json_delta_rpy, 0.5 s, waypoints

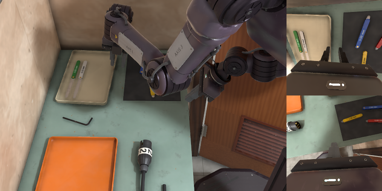R 261 151 65, 35 46 -82, 80 -60 0, 0. L 543 277 49, 8 10 -99, -58 -80 -13, 28. Base. Camera -348 613 895, 61 -30 -73, -46 -89 -3

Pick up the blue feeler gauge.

{"right": {"position": {"x": 0.0, "y": 0.0, "z": 0.1}}, "left": {"position": {"x": -29.2, "y": -79.7, "z": -5.3}, "rotation": {"roll": 0.1, "pitch": -0.1, "yaw": -1.8}}, "base": {"forward": 0.2, "left": 0.1, "turn_left": 0.0}}
